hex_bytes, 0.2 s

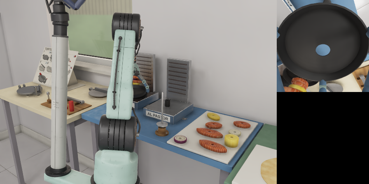R -49 429 1289, -1 100 1, -99 -1 14, 142, tips 0 -89 142, 78 44 141, -77 44 142. Base. Camera 580, -1 32 95, 100 2 0

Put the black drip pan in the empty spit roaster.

8DA679662800800800000800800800800800800800800800800800800
